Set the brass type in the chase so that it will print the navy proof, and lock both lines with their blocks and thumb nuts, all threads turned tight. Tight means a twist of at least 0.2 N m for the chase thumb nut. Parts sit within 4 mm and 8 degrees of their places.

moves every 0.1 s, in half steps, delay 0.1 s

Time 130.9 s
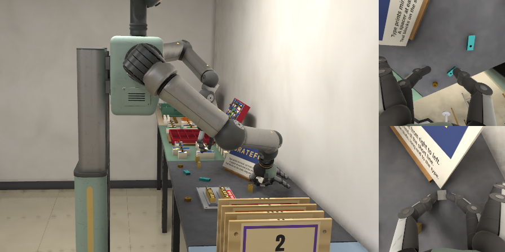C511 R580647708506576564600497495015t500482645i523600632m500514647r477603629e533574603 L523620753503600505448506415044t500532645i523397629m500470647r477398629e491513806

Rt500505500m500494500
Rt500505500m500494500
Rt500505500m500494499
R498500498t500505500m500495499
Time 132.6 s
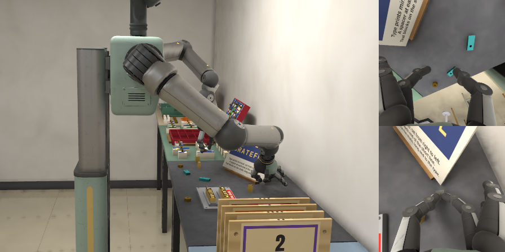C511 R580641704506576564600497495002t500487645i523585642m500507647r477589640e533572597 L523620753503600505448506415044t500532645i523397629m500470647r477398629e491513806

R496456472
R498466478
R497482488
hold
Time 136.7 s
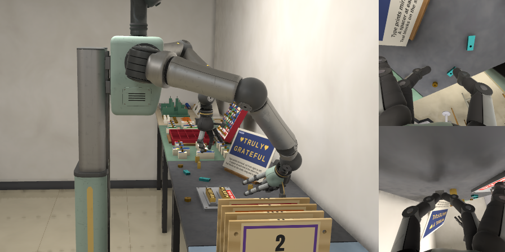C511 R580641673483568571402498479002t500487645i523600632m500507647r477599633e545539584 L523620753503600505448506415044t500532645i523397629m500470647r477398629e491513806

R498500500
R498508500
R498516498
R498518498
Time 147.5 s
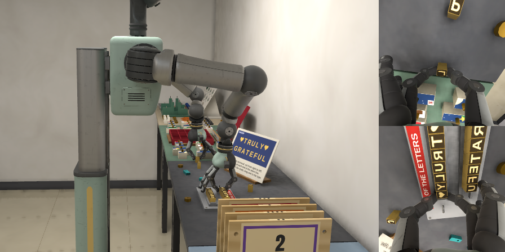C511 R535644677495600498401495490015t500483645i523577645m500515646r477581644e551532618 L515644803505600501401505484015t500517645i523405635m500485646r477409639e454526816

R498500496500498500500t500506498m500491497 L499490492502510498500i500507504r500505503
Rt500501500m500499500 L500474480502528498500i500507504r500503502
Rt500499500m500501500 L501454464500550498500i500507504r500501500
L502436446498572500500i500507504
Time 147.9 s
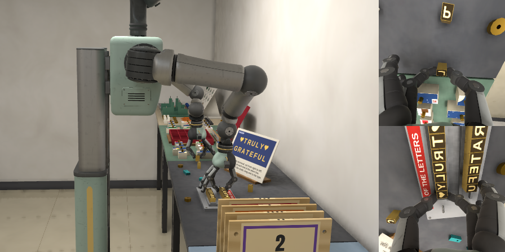C511 R535643677495600498401495489017t500482645i523577645m500517647r477581644e551532618 L515639800507600500400507505015t500517645i523414641m500484646r477415643e451526816

R498498496t500499500m500501500 L503434434500590500500
R498490496t500499500m500501500 L504446428500600498500i500505502
R498472498t500495500i500502499m500505500r500501499 L504466424498606498500
R498448500t500491500i500512493m500509500r500511493 L504486426498606500500
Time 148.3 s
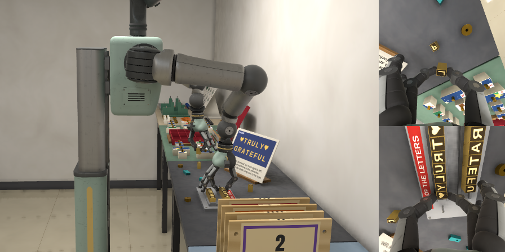C511 R535642677495600498401495489020t500481645i523578645m500518647r477581644e551531617 L516629786507600496423508563015t500517645i523421644m500484646r477416643e450525816

R497438490500508500500t500489500i500514492m500511500r500514492 L504498426498608500500
R494442469500518500500t500490500i500514492m500510500r500515490 L504498424498610500500e567500495
R491460441500530500500i500514491m500506500r500512491 L504498424498606502500e577494492
R489482415502544500500i500511492r500505496 L504496422496606502500e583498484
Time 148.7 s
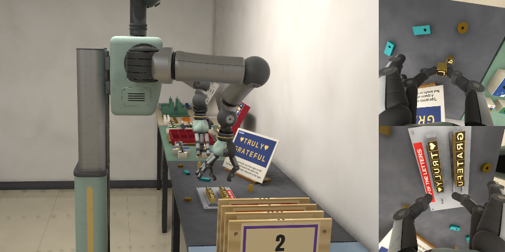C511 R534629671495600499400495502043t500469645i523595636m500530647r477596635e552523608 L517628768500600492504508600015t500517645i523422645m500484646r477416643e465524815

R486496395502556500500i500507494r500503497 L504498422496606502500e586498481
R485500382500562500500i500504497r500504497 L504498422498608500500e592498473
R483500380500564500500r500505496 L504498422498608500500e599500464
R481500378500566500500 L502498424498608502500e600500458
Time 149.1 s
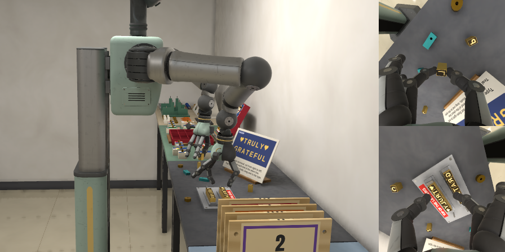C511 R532629650495600501408495540045t500468645i523602630m500531647r477599632e548524588 L518628754494600493568510573015t500517645i523422645m500484646r477416643e480524811

R483500382500562500500 L502498424498606502500e605498444
R484502390500558498500 L504498422498606502500
R485504409500550498500 L504498422500608502500
R489504433500536500500e445498434 L502498424500606502500
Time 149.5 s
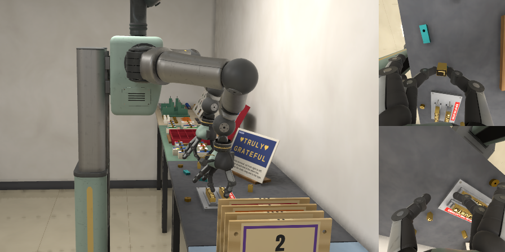C511 R528629624497600504439495579046t500468645i523602629m500531647r477601630e530525555 L519628735488599501599512490015t500517645i523422645m500484646r477416643e507524796

R493502459500522500500e467494465 L502498424500606502500e592496405
R497500486e489496485 L504498426500606502500e582494396
L504498424500608502500e579476388
L502500424500608500500e570470379
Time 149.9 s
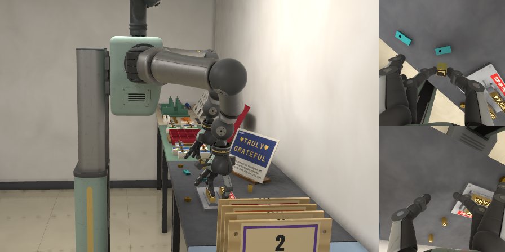C511 R528630618498600505447495585046t500468645i523602629m500531647r477601630e526524550 L520628721491599510568514428015t500517645i523422645m500484646r477416643e522523780

R498498500 L500500426502606500500e555480384
L500498426502606500500
L500498426502608500500
L500498428500608500500
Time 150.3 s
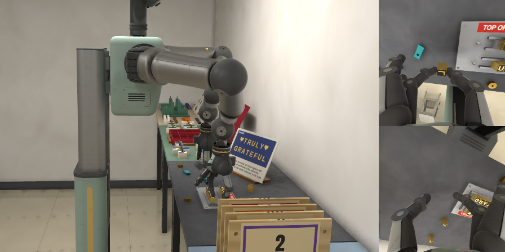C511 R528630618498600505447495585046t500468645i523602629m500531647r477601630e526524550 L521628704501599516494516401015t500517645i523422645m500484646r477416643e535519755

L499498430500606498500
L499498430500606498500
L499504432500602498500e503490430
L501512436500596498500e502500448
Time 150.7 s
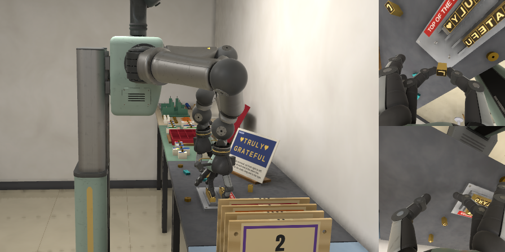C511 R528630618498600504447495585046t500468645i523602629m500531647r477601630e526524550 L522628688513598512425518437015t500517645i523422645m500484646r477416643e538518736

L502516448500582498500e502518470
L501520464500560498500e501522484
L498516480498536498500
L497506492498516500500
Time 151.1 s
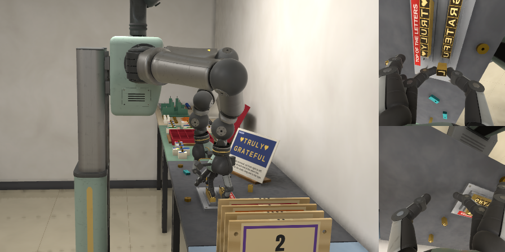C511 R528630618498600505447495585046t500468645i523602629m500531647r477601630e526524550 L523633677519598504403519485015t500517645i523422645m500484646r477416643e539520727

hold
hold
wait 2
L500498504
R500498504
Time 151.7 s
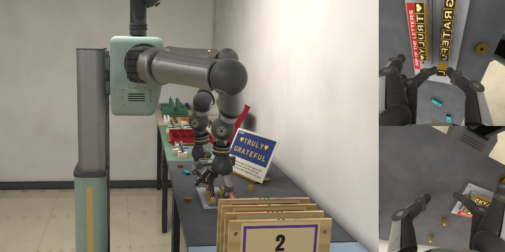C511 R528630618498600505447495585046t500468645i523602629m500531647r477601630e526524550 L523633676519598503402519489015t500517645i523422645m500484646r477416643e539521726

L498498504
hold
hold
hold
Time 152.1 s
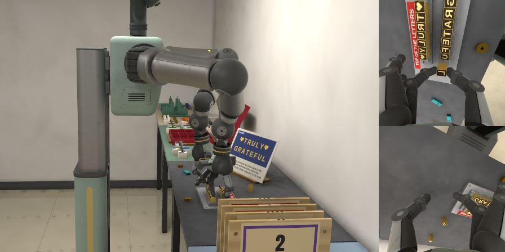C511 R528630618498600505447495585046t500468645i523602629m500531647r477601630e526524550 L523633677519598503402519489015t500517645i523422645m500484646r477416643e539521727

L496512498
L496524496
L496524498
L498518500
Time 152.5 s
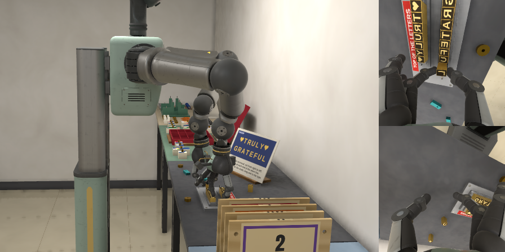C511 R528630618498600505447495585046t500468645i523602629m500531647r477601630e526524550 L523637676519598503402519489015t500517645i523422645m500484646r477416643e538524726

L498512502
L496506502
L494504502
L494506502500500502500
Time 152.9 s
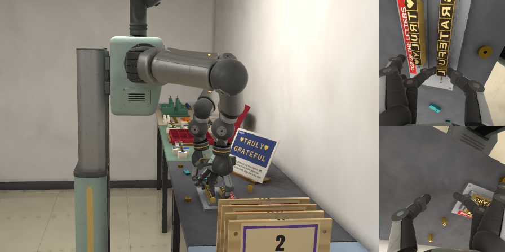C511 R528630618498600505447495585046t500468645i523602629m500531647r477601630e526524550 L522639676519598503402519489015t500517645i523422645m500484646r477416643e538526725

L500506500499500508500
L504506500497500514500
L504506498497500516500
L502504496499500512500
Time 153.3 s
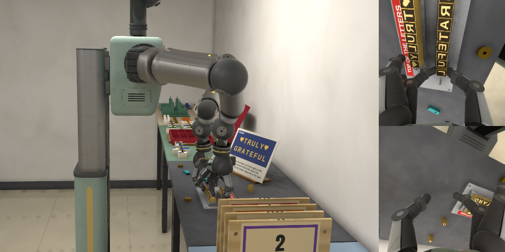C511 R528630618498600505447495585046t500468645i523602629m500531647r477601630e526524550 L523641676511599502401512489015t500517645i523422645m500484646r477416643e538526728

hold
L498500500
L498500500
hold
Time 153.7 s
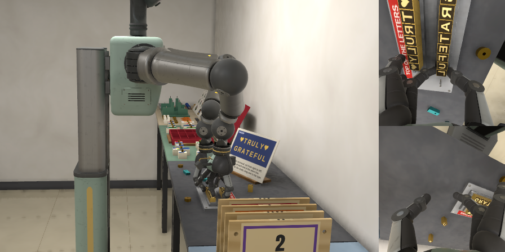C511 R528630618498600505447495585046t500468645i523602629m500531647r477601630e526524550 L523641675508600502401508489015t500517645i523422645m500484646r477416643e538527730

Lt500492497i500501500m500513495r500496497
L498500500500498500500t500497499i500501500m500505499r500498499
Lt500501500i500499500m500499500r500499500
Li500499500
Lt500501500
